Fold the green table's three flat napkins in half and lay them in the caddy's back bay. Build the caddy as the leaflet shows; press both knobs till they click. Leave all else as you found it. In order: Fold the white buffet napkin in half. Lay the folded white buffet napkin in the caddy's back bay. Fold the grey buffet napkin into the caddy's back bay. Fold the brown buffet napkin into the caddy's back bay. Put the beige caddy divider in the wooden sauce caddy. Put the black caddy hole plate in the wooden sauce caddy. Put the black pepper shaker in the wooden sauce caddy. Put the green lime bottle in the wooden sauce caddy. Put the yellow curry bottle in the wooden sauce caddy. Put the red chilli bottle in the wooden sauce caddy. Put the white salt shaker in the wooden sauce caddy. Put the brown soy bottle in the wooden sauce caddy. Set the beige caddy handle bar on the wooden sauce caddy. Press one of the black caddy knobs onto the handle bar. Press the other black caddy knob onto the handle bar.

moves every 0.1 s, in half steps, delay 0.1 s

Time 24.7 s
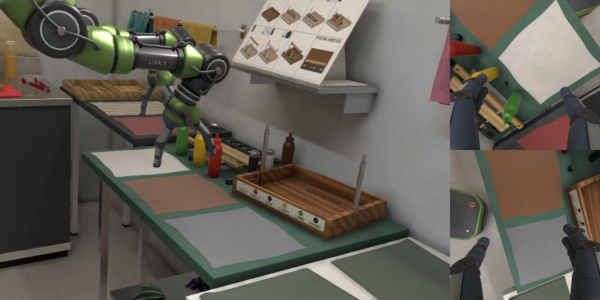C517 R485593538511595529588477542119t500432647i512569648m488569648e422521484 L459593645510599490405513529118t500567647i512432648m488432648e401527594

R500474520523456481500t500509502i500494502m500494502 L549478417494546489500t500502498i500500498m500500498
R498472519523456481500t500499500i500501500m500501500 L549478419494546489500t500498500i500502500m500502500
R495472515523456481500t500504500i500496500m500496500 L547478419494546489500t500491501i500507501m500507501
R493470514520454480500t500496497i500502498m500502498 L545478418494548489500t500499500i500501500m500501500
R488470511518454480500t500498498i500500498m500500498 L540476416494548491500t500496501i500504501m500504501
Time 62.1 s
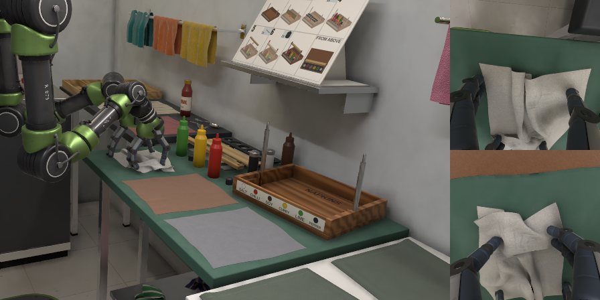C517 R452631628500600500414500448078t500451646i512543646m488550646e395609551 L433632656500600500585500553126t500577645i512426647m488426646e339609641

R500500498t500502500 L498498498t500496501
R500496498 L498494498
R500490498 L498488498t500496502
R498484498 L498484498t500497501
R498480498 L500480500
R498478500t500498500i500506500 L500478500t500501500
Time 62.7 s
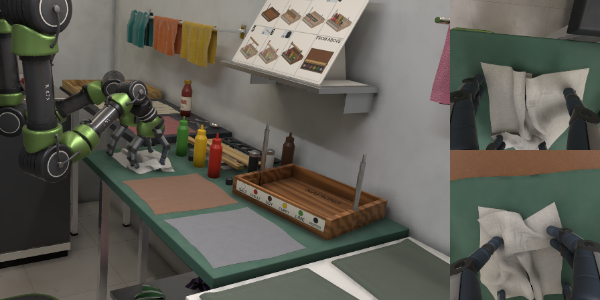C517 R452630628499600499414499448076t500453646i512543646m488548646e396609552 L432630656499600499585501553126t500573646i512426647m488426646e339609641

R498478500t500492500i500512500m500506500 L500478500t500502499
R498482500 L498482498
L498488498
R500492498i500502500
hold
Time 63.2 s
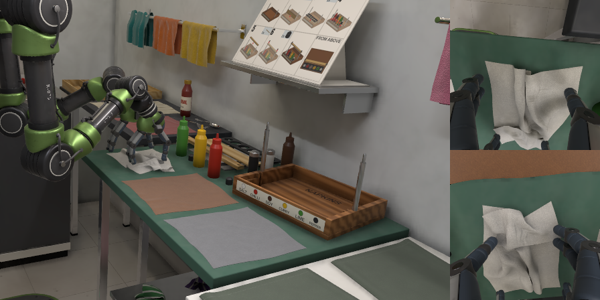C517 R452627628499600499414499448091t500445646i512554647m488554646e396609553 L432627656499600499585501553126t500575645i512426647m488426646e341609641

hold
hold
R498498498t500501500i500499500m500499500 L498498498t500497500i500502500m500502500
R497498496t500505500i500496500m500496500 L496498499t500494502i500504501m500505502
R495496495t500503500i500497500m500497500 L491496498t500497500i500503500m500504500
R495494493t500505500i500496500m500495500 L489494496t500496500i500504500m500505500
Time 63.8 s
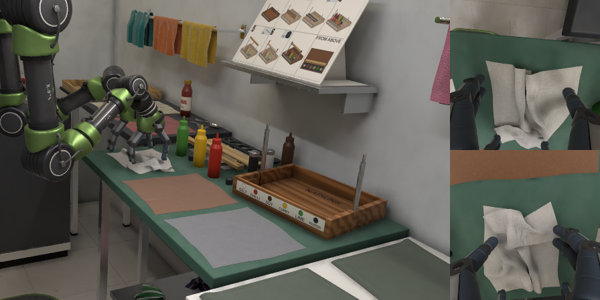C517 R452626627499600499414499448087t500448646i512552647m488552646e397609553 L432627656499600499585501553125t500571646i512429647m488429647e341609641

R494494491t500502500m500497500 L487494496t500497499i500504499
R492494491t500505500i500496500m500496500 L487494496t500496500i500504500m500504500
R492494491t500502500m500498500 L487494496t500496500i500504500m500505500
R492494491t500504500i500497500m500496500 L489494496t500495500i500505500m500505500
R494494491t500501500i500497500m500498500 L489492496t500496500m500504500
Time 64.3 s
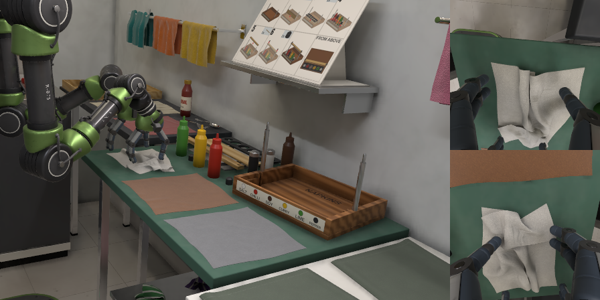C517 R451625626499600499414499448078t500452646i512548647m488548646e396609552 L430626656499600499585501553113t500565646i512435647m488436647e340609641

R494494491t500505500i500496500m500496500 L489494496t500496500i500504500m500504500
R494494491500498500500t500502500m500498500 L487494496t500496500i500504500m500504500
R494494491t500504500i500497500m500496500 L487494496t500496500i500504500m500504500
R494494491t500501500 L487494496t500496500i500504500m500505500
R492494491t500505500i500496500m500496500 L487494496t500496500i500504500m500505500
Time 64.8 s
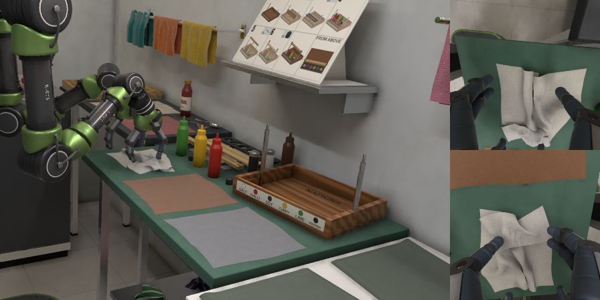C517 R450624624499600499415499448070t500456646i512543647m488543646e395609551 L428625655499600499585501553100t500559646i512442647m488442647e338609640

R492494491t500502500i500497500 L487496494t500496500i500504500m500505500
R492496491t500504500i500497500m500496500 L487496494t500496500i500505500m500505500
R494496491t500501500i500497500m500498500 L485496495t500496500i500505500m500505500
R494496491t500505500i500497500m500497500 L487496496t500496500i500505500m500505500
R494496491t500502500i500497500 L487496496t500496500i500505500m500505500
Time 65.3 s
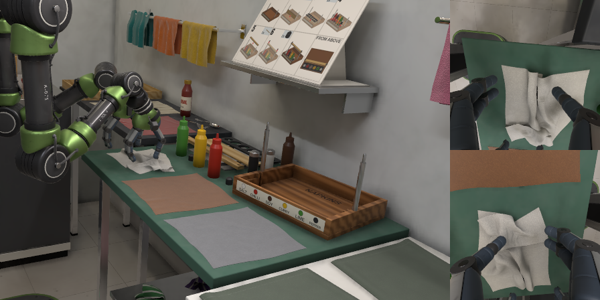C517 R449623623499600499415499447062t500460646i512539647m488539646e395609550 L426624655499600499585501553087t500553646i512448647m488450647e336609640

R492496491t500505499i500497500m500496500 L487496496t500492500i500505500m500505500
R492496491t500502500i500497500 L487496496t500496500i500505500m500505500
R492496491t500505500i500497500m500497500 L485498495t500496500i500505500m500505500
R492498491t500501500i500497500m500497500 L487498494t500496500i500505500m500505500
R494500491t500504500i500497500m500497500 L487500496t500491500i500505500m500505500
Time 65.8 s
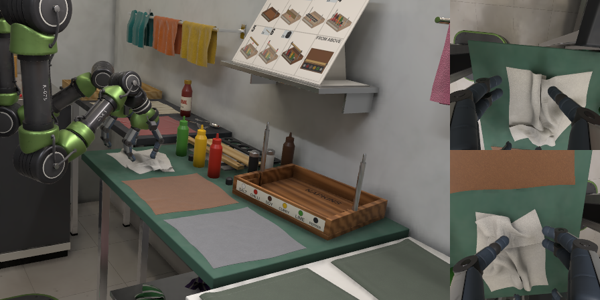C517 R447623621499600499415499447052t500466645i512535647m488535646e394609549 L424623654499600499585501553073t500546646i512455647m488457647e334609640

R495504493t500509498i500493499m500493499 L491502498t500495500i500505500m500505500
R497506496t500501500i500499500m500499500 L494506499t500495500i500505500m500505500
R498510498t500504500i500496500m500496500 L498510498t500495500i500505500m500505500
R498512498t500500501 L498512498i500505500m500505500
R498512498t500502500i500498500m500498500 L498512498t500495500i500505500m500505500
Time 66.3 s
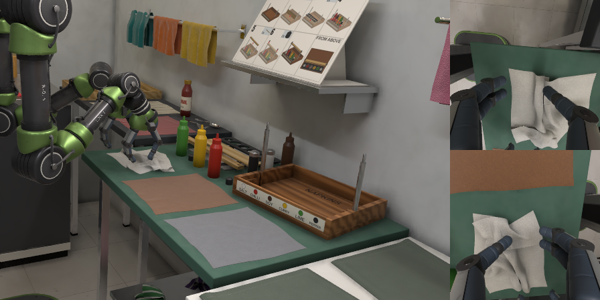C517 R447624621499600499415499447042t500471645i512531646m488530646e393609547 L422624654499600499585501553057t500537646i512462647m488464647e332609640

R498512498t500507498i500495499m500495499 L498512498t500495500i500505500m500505500
R500510498t500501500i500499500m500499500 L498510498t500495500i500505500m500505500
R500508500t500505499i500496499m500496499 L500510498t500495500i500505500m500505500
R500506500t500499502i500498501m500498501 Lt500494500i500505500m500505500
R498506500t500503500i500497500m500498500 L500506500t500495500i500505500m500505500
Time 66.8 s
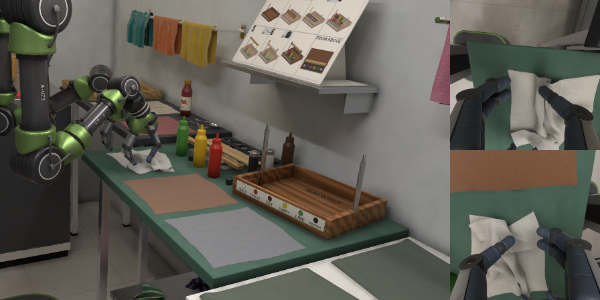C517 R447626621499600499415499447033t500476644i512526646m488526646e392609546 L422627654499600499585501553043t500530646i512469647m488471647e331609640

R498510498t500508498i500493499m500494499 L498508500i500505500
R498514498t500499500i500499500m500499500 L498514500t500495498i500504499m500504499
R498516498 L498516498t500499500i500502500m500501500
R500516498m500502501 L498516498i500501500
R500514498 L498514498
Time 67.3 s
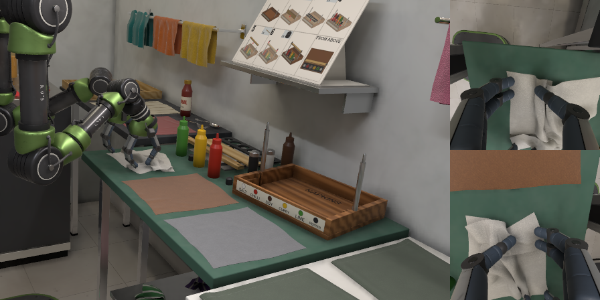C517 R447629621499600499415499447030t500476645i512524646m488523646e392609545 L422629654499600499585501553032t500525645i512475646m488476646e330609640

R500512498
hold
R498504500
L500502500
hold
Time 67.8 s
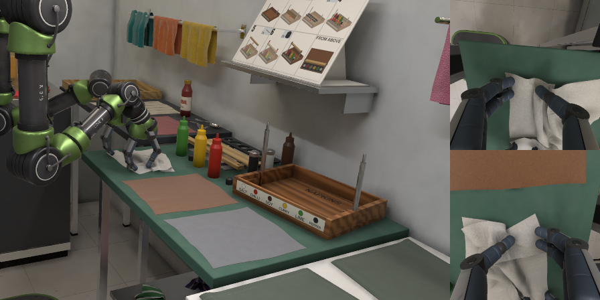C517 R447631621499600499415499447032t500475645i512524646m488524646e391609544 L422631654499600499585501553033t500525646i512475647m488475647e329609640

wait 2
L498494498t500501500
L498488498t500499500
L495482497t500496499i500503499m500503499
L495482497t500492498i500506499m500506499
L493486495t500486495i500510497m500511497
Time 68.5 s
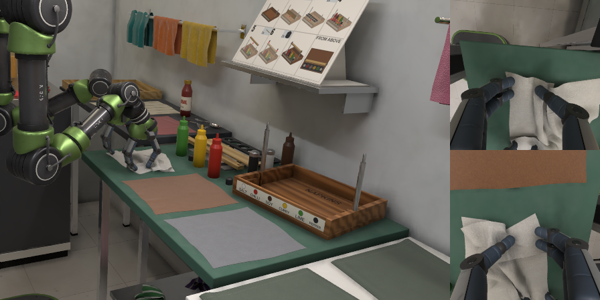C517 R447631621499600499415499447032t500475645i512524646m488524646e391609544 L422630654499600499585501553031t500524645i512476646m488476646e329609640

L491492494t500499500i500500501m500500501
L491500496t500497500i500503500m500503500
L493508495t500507503i500497502m500497502
L495514497i500499501
L498516498
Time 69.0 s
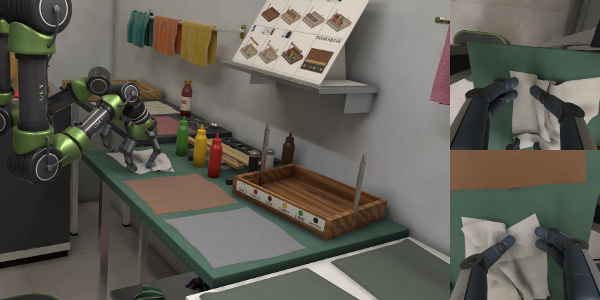C517 R447631621499600499415499447032t500475645i512524646m488524646e391609544 L421628653499600499585501553019t500517644i512481646m488482646e329609640

L498514498m500499500
L498512500
Lt500503501
hold
hold
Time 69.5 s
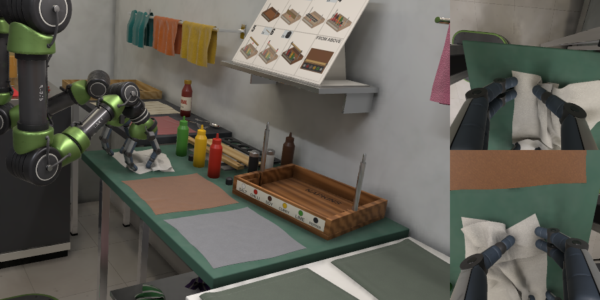C517 R447631621499600499415499447032t500475645i512524646m488524646e391609544 L421631653499600499585501553024t500521645i512480647m488480647e327609640

hold
R498500498
R498502498 L498502500
R498504498 Lt500502501
R498506498 L498504500
R500506500 Lt500503501
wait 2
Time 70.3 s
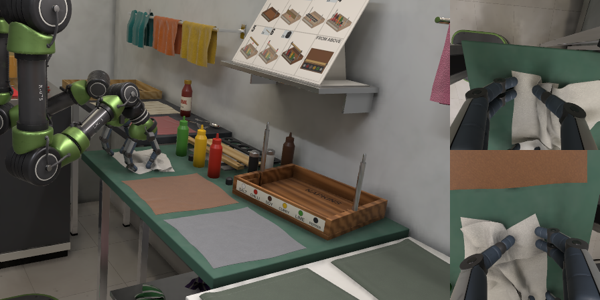C517 R447631621499600500415499447032t500475645i512524646m488524646e391609544 L421631653499600499585501553024t500520645i512480647m488480647e327609640

Rt500503500i500496500m500496500 Lt500498501i500505500m500504500
R498504498t500504500 Lt500496500m500505500
Rm500495500 Lt500495500i500506500m500505500
R498504498t500504500i500496500m500495500 L498504498t500495500i500506500m500505500
Rt500499500i500496500m500495500 Lt500495500i500506500m500505500
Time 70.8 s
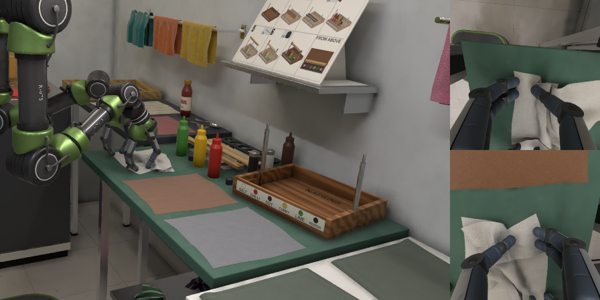C517 R447631621499600500415499447028t500476645i512521646m488522647e391609544 L421631653499600500585501553017t500517645i512483647m488484647e327609640

Ri500496500m500495500 Lt500495500i500503500m500505500
R498504498i500496500m500494500 L500502500t500494500i500501499m500506500
Ri500496500 Lt500495500m500506500
Ri500496500m500499499 L500504500t500494500m500506500
Ri500496500m500499499 Lt500494500m500506500
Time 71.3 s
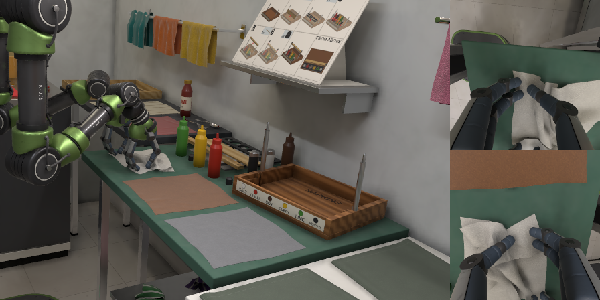C517 R447631620499600500415499447025t500474645i512515646m488519647e391609544 L421631653499600500585501553006t500511646i512486647m488492647e328609640

R500502500i500496500 Lt500499499m500506499
Rt500499500i500495500 Lt500497499i500501500m500501499
L495504497t500488495i500508498m500507497
R500504498i500495500 Lt500480490i500514494m500512493
R500504500t500508498i500494497m500494498 Lt500476486i500518492m500517491
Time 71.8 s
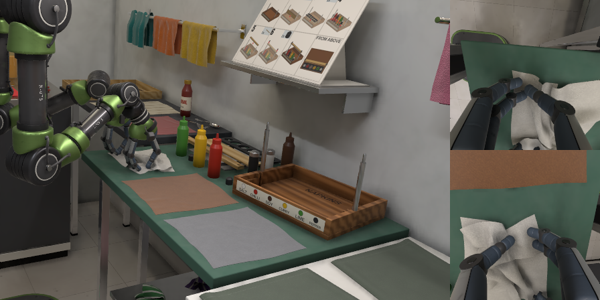C517 R447631621499600499415499448024t500474645i512512647m488519646e391609544 L421631653499600500585501553000t500505645i512489646m488498646e327609640

Rt500517494i500487494m500487496
R500502500t500524490i500482491m500482493 L500502500t500483490
Rt500519492i500486493m500485494 L500504500i500510496
R498500498t500511496i500490496m500490496 Lt500485491
R498502498m500492498 L498506498
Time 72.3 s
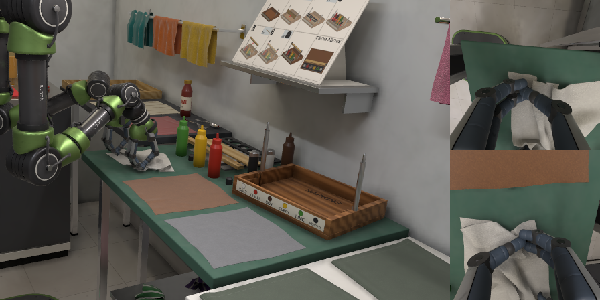C517 R447631621499600499415499447000t500492639i512499641m488505642e391609544 L421632653499600499585501553000t500500642i512495643m488499645e327609640

Rt500509497i500490497
R500504500t500510496i500490496m500491497 L500504500i500510495
Ri500489495m500490496 L500504500
R500506500t500511495 L500504500500500500500
hold
R500504500t500512495i500489495
hold
hold
Rt500512494i500488494m500489495
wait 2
L500500500
Ri500488494 L500496500
L500492500
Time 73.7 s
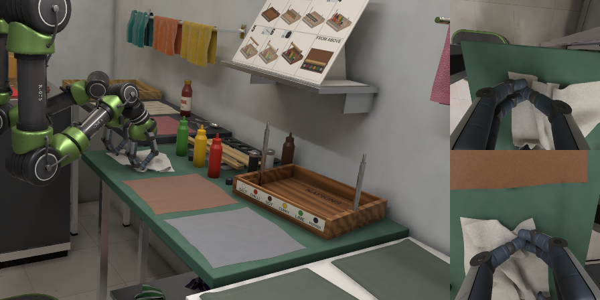C517 R447631621499600500415499448000t500493641i512498643m488504643e391609544 L421632653499600499585501553000t500500642i512495643m488499645e327609640

Rt500513494 L500486500
L500482498
L500480498
Rm500488495 L500480498
L500480500t500487492i500508496m500513493
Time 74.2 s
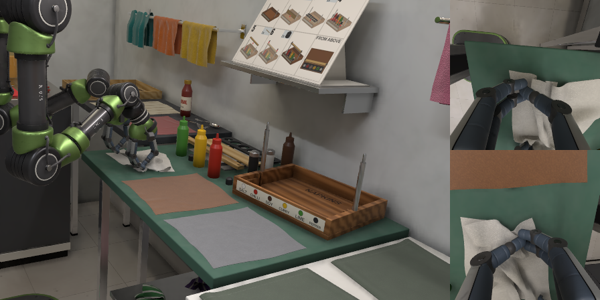C517 R447631621499600499415499448000t500493641i512498643m488504644e391609544 L421629653499600499585501553000t500500642i512495643m488499645e328609640

Ri500487494 L500480500t500493496i500503499m500508496
Rm500488494 L500484500t500499499i500498501m500503499
L498488500t500505502i500494503m500498501
Li500494502
hold
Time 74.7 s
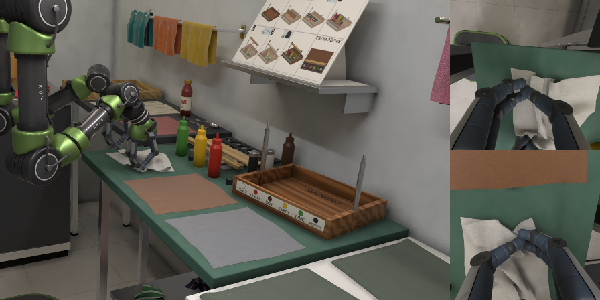C517 R447631621499600499415499448000t500493641i512498644m488504644e391609544 L421626653499600499585501553000t500502643i512493645m488498646e330609640

Li500498500m500499500
hold
Lt500502500
Li500501500m500499500
L502500500t500504501m500496501
L504500501t500509502i500499501m500491502
L507500503t500512502i500497501m500487502
L509500504m500490501
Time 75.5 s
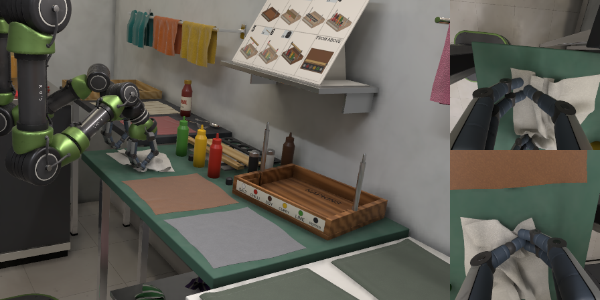C517 R447631621499600499415499448000t500493641i512497644m488504644e391609544 L421626653499600499585501553000t500508644i512489646m488494646e330609640

L511500504t500507500i500496500m500492499
L511500504t500505500i500496500m500495499
L511500504t500505500i500495500m500495500
L511500506t500505500i500494500m500495500
L513500506i500495500m500496500
